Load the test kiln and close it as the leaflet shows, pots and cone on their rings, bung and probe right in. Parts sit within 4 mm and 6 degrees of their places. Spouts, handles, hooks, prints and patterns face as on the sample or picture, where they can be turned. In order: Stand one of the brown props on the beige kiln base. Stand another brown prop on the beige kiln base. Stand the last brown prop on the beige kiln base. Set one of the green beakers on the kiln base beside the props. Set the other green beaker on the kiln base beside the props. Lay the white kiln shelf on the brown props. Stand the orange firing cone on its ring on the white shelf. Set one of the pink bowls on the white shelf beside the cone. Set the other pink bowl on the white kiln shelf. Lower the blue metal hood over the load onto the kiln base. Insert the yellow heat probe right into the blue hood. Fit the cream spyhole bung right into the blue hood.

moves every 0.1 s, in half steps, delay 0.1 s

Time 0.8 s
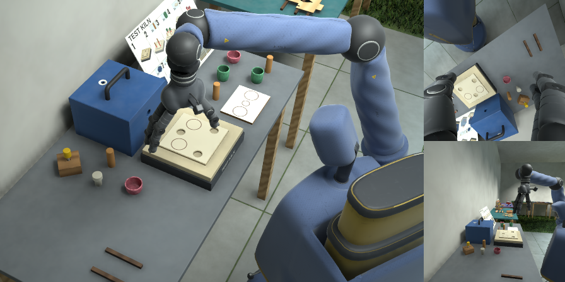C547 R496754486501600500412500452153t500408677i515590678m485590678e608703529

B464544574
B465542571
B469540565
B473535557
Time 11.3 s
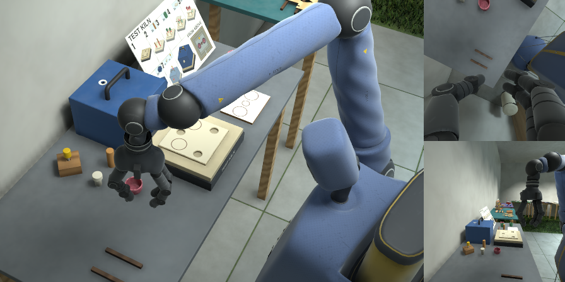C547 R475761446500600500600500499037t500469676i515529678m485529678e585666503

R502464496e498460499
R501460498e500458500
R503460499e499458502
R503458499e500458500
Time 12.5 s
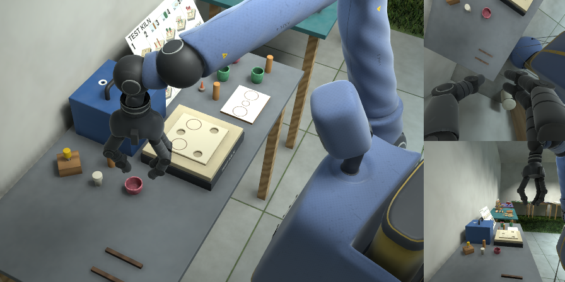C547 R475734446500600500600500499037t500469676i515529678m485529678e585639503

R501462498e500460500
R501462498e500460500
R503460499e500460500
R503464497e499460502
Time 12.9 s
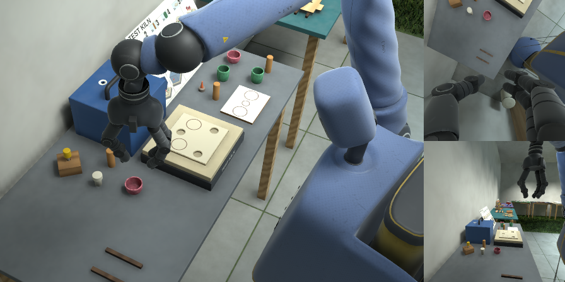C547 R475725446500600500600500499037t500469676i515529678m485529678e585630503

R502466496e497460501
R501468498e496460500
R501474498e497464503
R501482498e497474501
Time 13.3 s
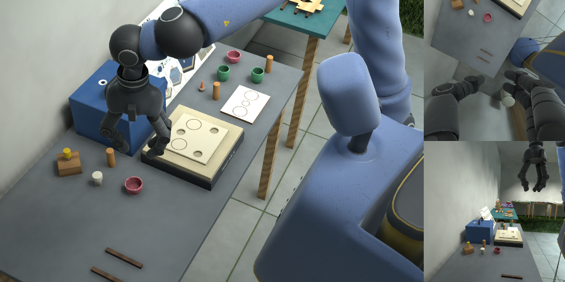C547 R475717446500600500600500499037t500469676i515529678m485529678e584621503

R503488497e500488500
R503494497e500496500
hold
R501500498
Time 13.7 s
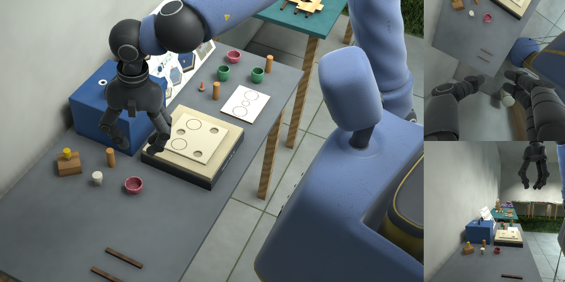C547 R475715446500600500600500499037t500469676i515529678m485529678e584617504

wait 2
R496514509
R490530524e479508524
R483546541e468516541
R478560554e467518545
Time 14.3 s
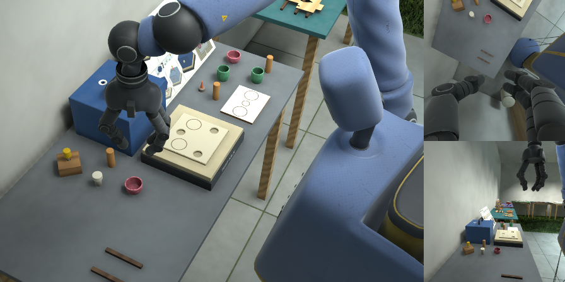C547 R474718449500600500600500499037t500469676i515529678m485529678e582618506

R477570562e469516539
R476572564500502500500e470516535
R476574564
R475574566
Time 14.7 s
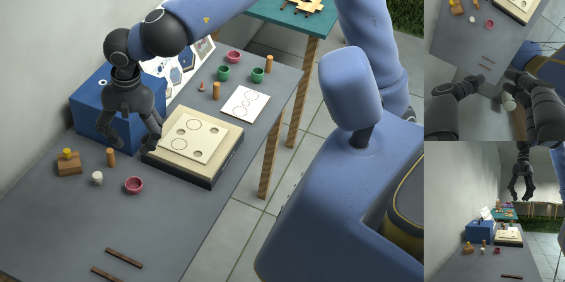C547 R469733462500600500600500498037t500469676i515529678m485529678e574622515

R475574567
R474574565
R474574565
R474574565e464524524
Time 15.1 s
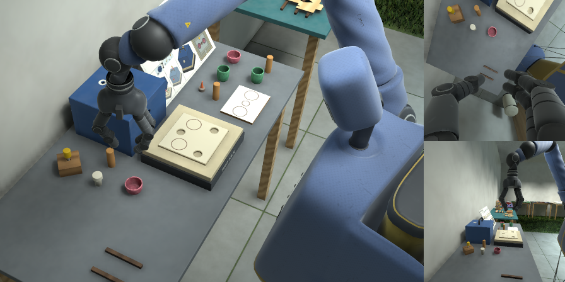C547 R463749477500600499600499498037t500469676i515529678m485529678e566627524

R475574566e465524522
R475574566
R474576565
R474574565
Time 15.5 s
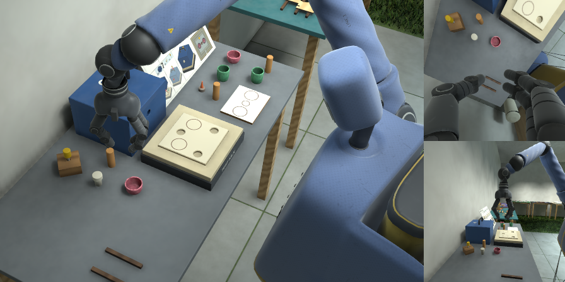C547 R457765492501600499600499498037t500469676i515529678m485529678e558633530

R474574565
R475574566e462536524
R475574566e458546539
R474574565e455558557
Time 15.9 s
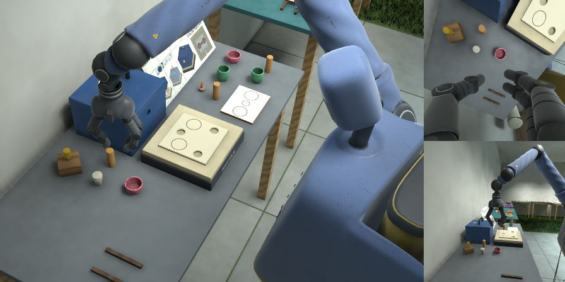C547 R451782507501600499600499498037t500469676i515529678m485529678e550641537

R473574567e455566568
R475576567e458568565
R475574566e463572565
R476574564e464574561
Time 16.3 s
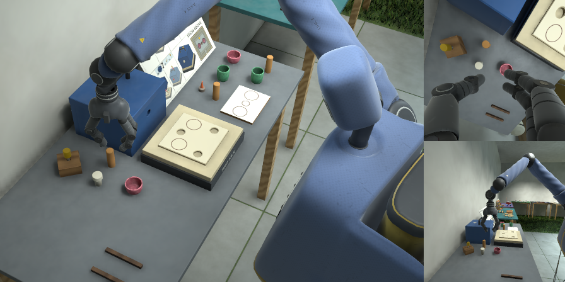C547 R445798522501600499600499498037t500469676i515529678m485529678e541655551

R475570561e468576558
R478562554e473570551
R484546539e479552535
R489530526e488538525
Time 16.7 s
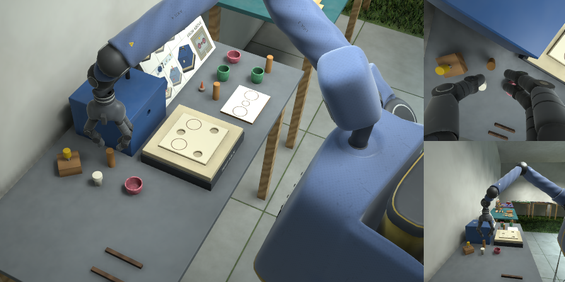C547 R440813535501600499600499498037t500469676i515529678m485529678e534671564

R497516512e491524516
Re496510505
hold
hold
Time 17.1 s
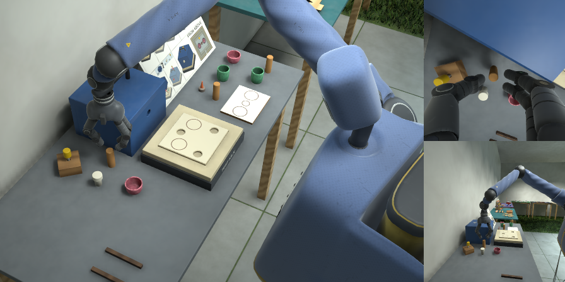C547 R439817539500600499600500498037t500469676i515529678m485529678e533675568

hold
hold
R499508493
R497516490t500504500i500496500m500496500
R496524490t500505500i500495500m500495500
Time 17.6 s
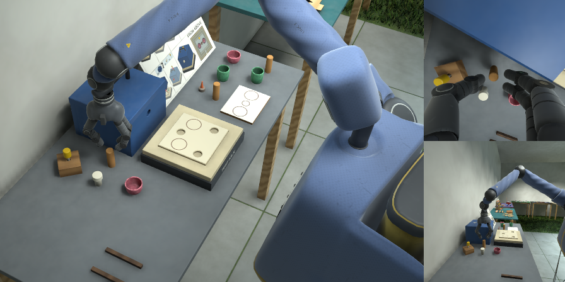C547 R438817539500600500600500498037t500469676i515529678m485529678e533676568

R497530492
R498532495t500505500i500495500m500495500
R501530498t500504500i500495500m500495500
R501524498t500504500i500495500m500495500
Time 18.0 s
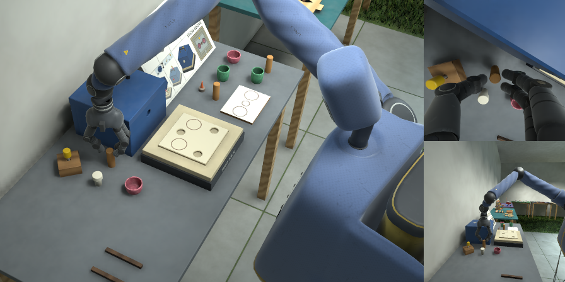C547 R438823538500600500600500498027t500475676i515524678m485524678e530680568

R501518498t500504500i500495500m500495500
Rt500504500i500495500m500495500
Rt500505500i500495500m500495500
Rt500501500i500499500m500499500
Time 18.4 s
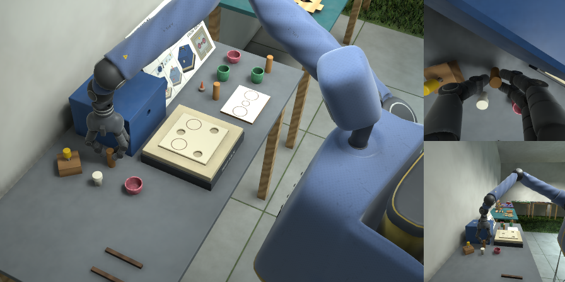C547 R438827538500600500600500498017t500479677i515519678m485518678e529682569

R501502498t500504498i500497498m500497498
R501500498t500509496i500493497m500494497
R503490499t500512495i500491496m500492496
R506478496t500511496m500493498
R517470490i500491497m500493498
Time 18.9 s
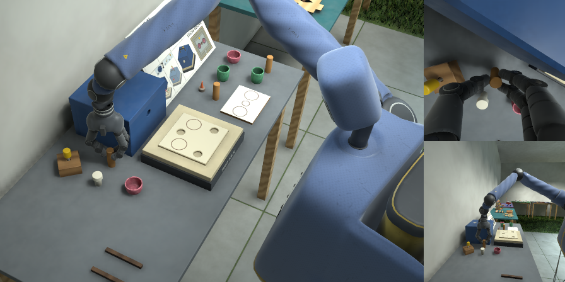C547 R438826538500600500600500498014t500481676i515518678m485516677e529682569

R533468483
R557470471501502498500e531466508
R576474462e539462511
R588476458e543464517
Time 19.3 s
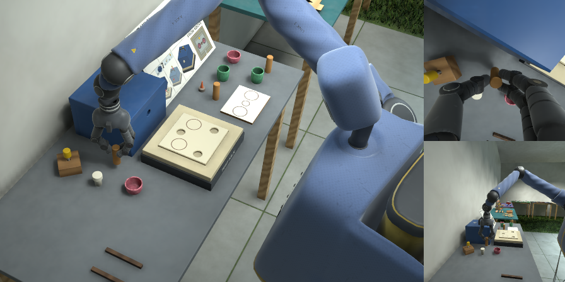C547 R445820534500600500600500498014t500481676i515518678m485516678e534675570

R592476455e544466518
R589476456e543468517
R589476456499502497500e543468516
R592476466e547468517
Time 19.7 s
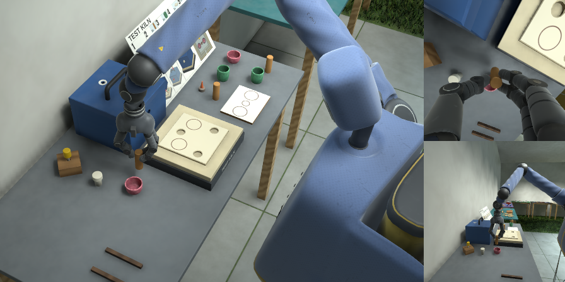C547 R464814525500600500600500497014t500481676i515518678m485516678e544667574

R594474476e554470522
R594474497e563472530
R591476520e573474538
R585478541499502497500e581478546
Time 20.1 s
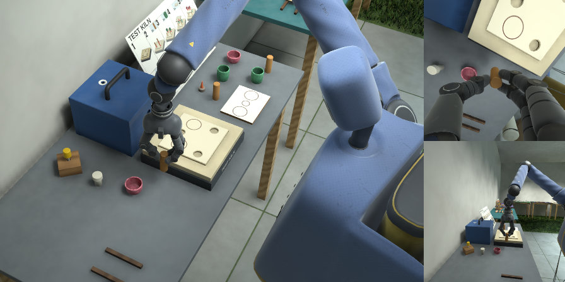C547 R485808521500600500600500496014t500481676i515518678m485516678e557660578

R576480557e584484547
R566482560e583488545
R557486556501502498500e576490537
R539500537
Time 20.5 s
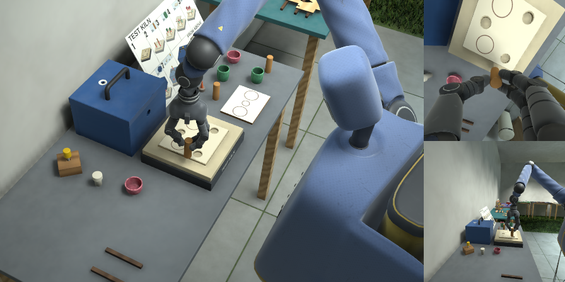C547 R502804532500600500600500495014t500481676i515518678m485516678e575656588

R522510520
R509512506
R502504501
hold
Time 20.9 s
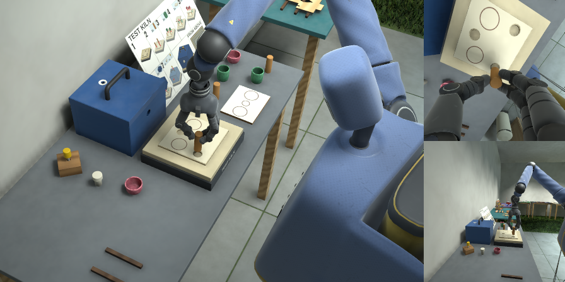C547 R508805538500600500600500495014t500481676i515518678m485516678e581657592

hold
R500514500
R500526500499500497500
R500528500
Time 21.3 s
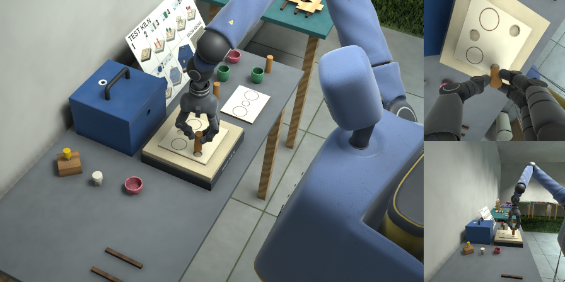C547 R508805539501600500600499495014t500481676i515518678m485516678e581657593

R500522500
R501520498
R502518496t500507497i500493497m500494498
R502512496t500503499i500498499m500498499
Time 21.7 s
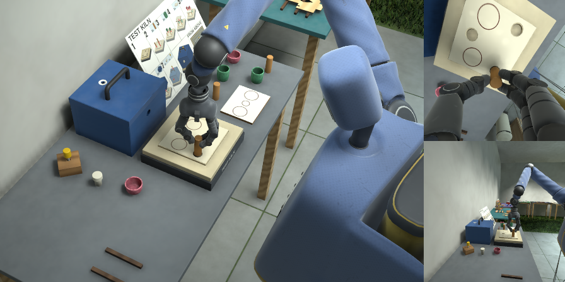C547 R508811539502600499600498495014t500481676i515518678m485516678e578661594

Rt500499500i500501500m500501500e499496497
Rt500498500i500502500m500502500
Rt500497500i500503500m500503500
Rt500496500i500504500m500504500
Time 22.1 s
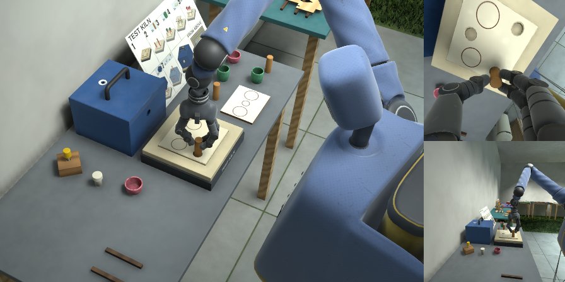C547 R508812539502600499600498495017t500479676i515519678m485518678e577661594

Rt500493500i500507500m500509500
Rm500507500
hold
hold
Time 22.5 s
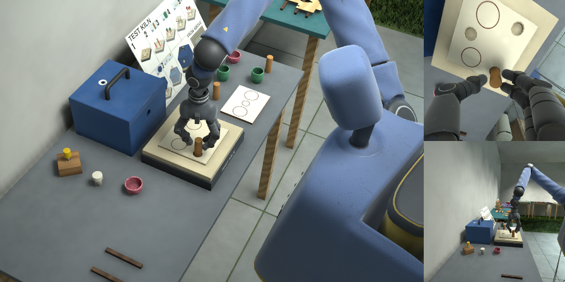C547 R508812539502600499600498495030t500473676i515525678m485525678e577661594

hold
hold
R501488498
R501474498
R502468496
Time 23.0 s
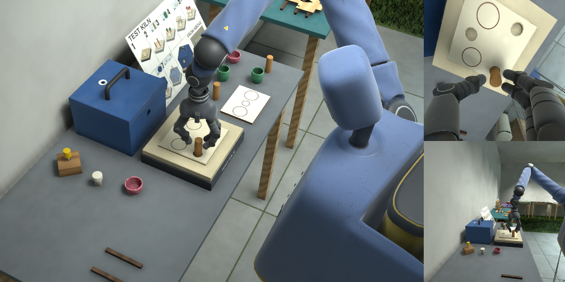C547 R508810539502600499600498495033t500472676i515527678m485527678e578660594

R503468499
R504474517
R506482537t500497500i500503500m500503500e539492511
R510498565500502500500e548522541
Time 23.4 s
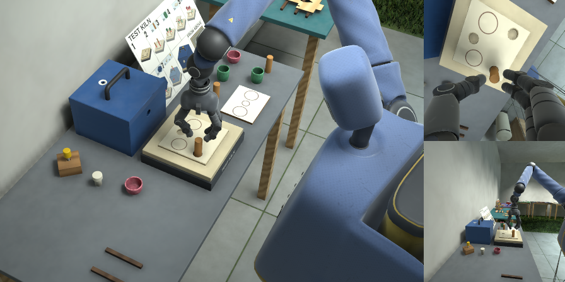C547 R509804542502600499600498495033t500471676i515527678m485527678e583657594

R514510588i500502500e555548566
R518518600502502501500e559564578
R518516598502502501500e559564572
R518516598502502501500e560568565
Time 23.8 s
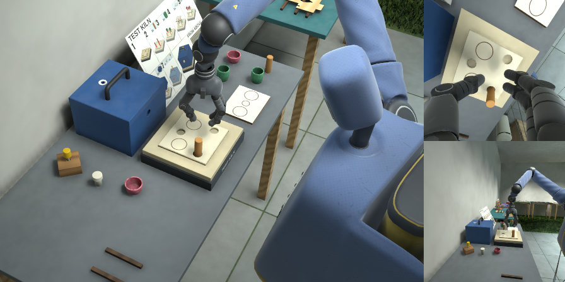C547 R512806561501600499600499493038t500469676i515529678m485529678e595665606

R518516600e557564556
R518518598503502499500e556566553
R518518598504504500500e553568550
R518518600504504502500e551548534
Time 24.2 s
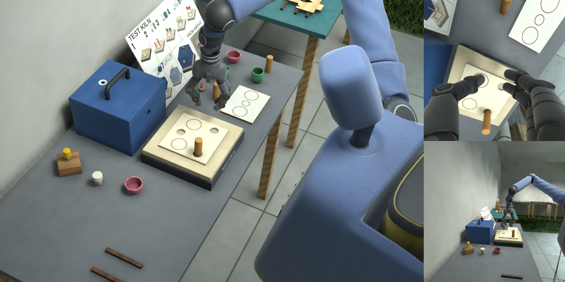C547 R516809584501600499600499492038t500469676i515529678m485529678e608680619

R516516599
R516514597502502501500
R516514597
R516514593e529514509
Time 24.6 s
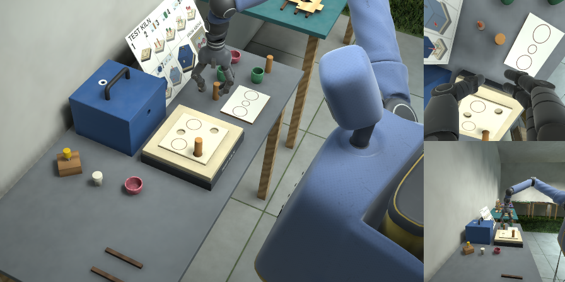C547 R520812606500600499599500490038t500469676i515529678m485529678e619689625

R514514581504502500500e523510507
R510510560e515512506
R508506540502502501500e512508503
R503502519
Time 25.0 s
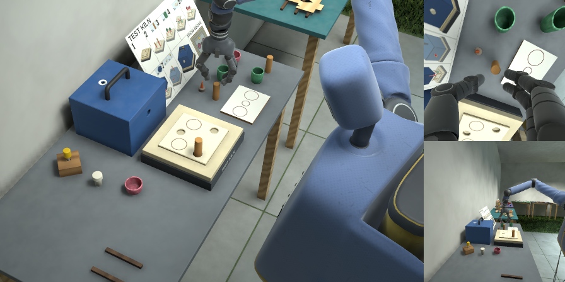C547 R523815622500600499599500489038t500469676i515529678m485529678e625692627

hold
R500500496
hold
hold
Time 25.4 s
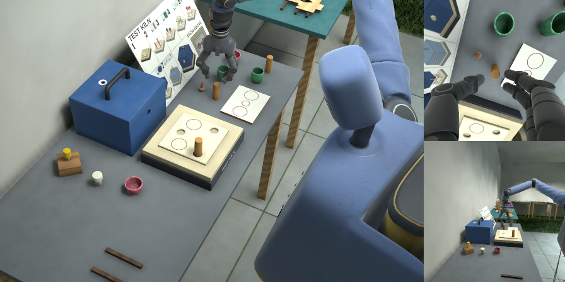C547 R523815624500600500599500488038t500469676i515529678m485529678e626692627

hold
R499498497
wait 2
R500500496
hold
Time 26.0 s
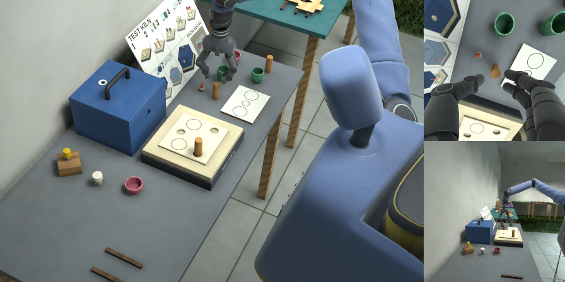C547 R523815624500600500599500488038t500469676i515529678m485529678e626692627

hold
R501510498
R501520498t500503500i500496500m500496500
R501528498t500504500i500495500e497532514
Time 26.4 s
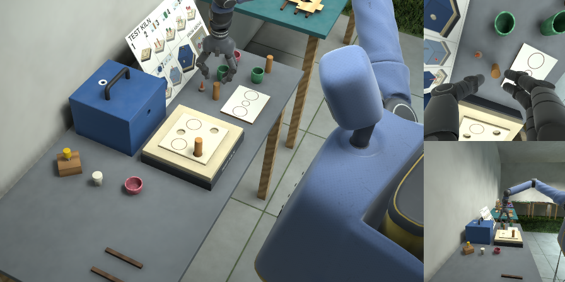C547 R523816624500600500599500488038t500469676i515529678m485529678e625692627

R502532496t500504500m500496500e501546520
R502536496t500504500i500495500m500496500e498542516
R501534498t500504500i500495500m500496500
R500526496t500504500i500495500m500496500
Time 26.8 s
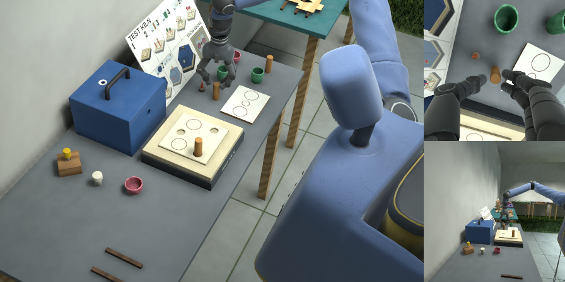C547 R523824624500600500599500488028t500474676i515523678m485524678e625700630

R499518497t500504500i500495500m500496500
Rt500504500i500495500m500496500
Rt500504500i500495500m500496500
R502500496t500504500i500499500m500496500
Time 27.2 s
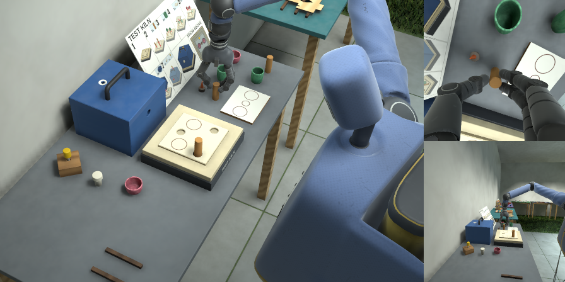C547 R522827624500600500599500488018t500478676i515518678m485520678e624702631

Rt500499500m500496500
R501498498t500501500i500498499m500501500
R499488497t500505498i500494498m500498499
R498476495t500509497i500492498m500495498
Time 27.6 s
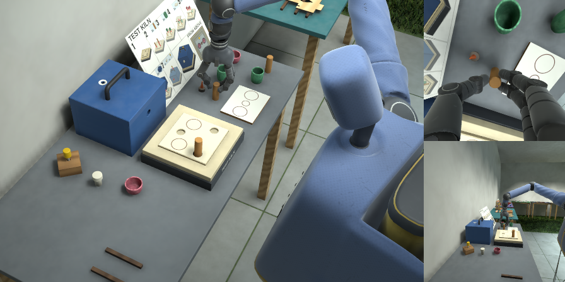C547 R523826624500600500599500488017t500478677i515518678m485518678e624702631

R493464484i500493498
R488454471
R478444452t500509497i500492497m500494498
R469440433500498500500t500510497m500493498e469460481
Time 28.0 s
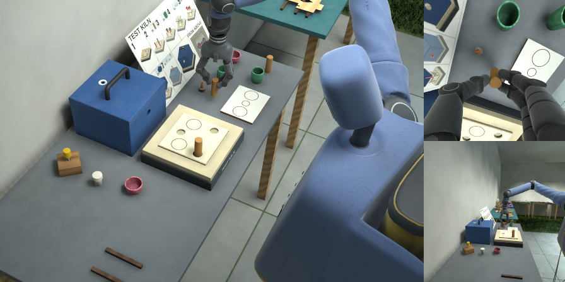C547 R521818620500600500599500488014t500480676i515517678m485517678e624699630

R463444422t500511496i500491496m500492497e460456477
R460448417501498498500
R459462414
R457472409498498499500i500491497
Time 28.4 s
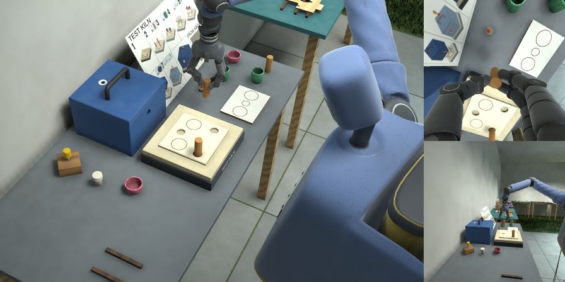C547 R512806603500600501599500490014t500481676i515516678m485517678e616690625

R456484406e441480480
R457492405500498500500e434480477
R455496404500498500500e432486477
R454498406e432492477
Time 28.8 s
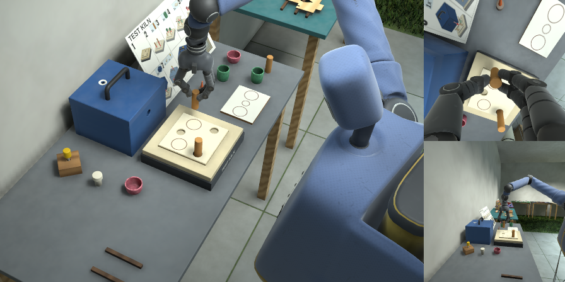C547 R503803583500600501600500491014t500481676i515516678m485517678e601685621

R459498410497498501500e436494476
R465500421e443494477
R477508445
R487516469
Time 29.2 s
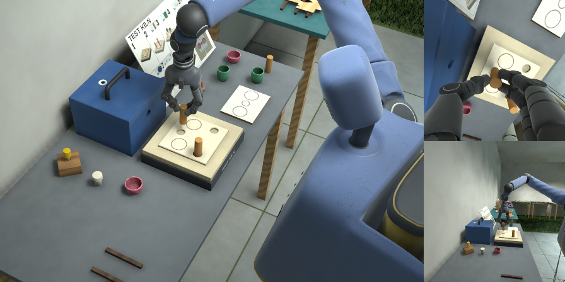C547 R494803565500600501600500492014t500481676i515516678m485517678e586682615

R495512487
hold
hold
R499514497
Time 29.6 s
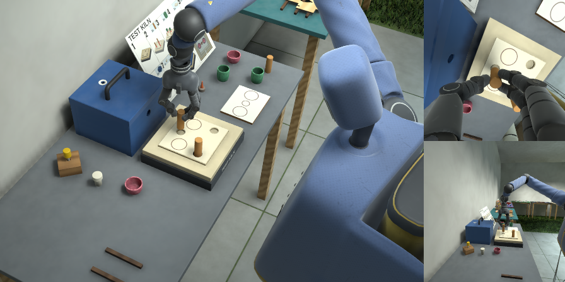C547 R493805563500600500600500492014t500481676i515516678m485517678e583683614

R499526497501500498500
R498526499
R498520499
R501518498
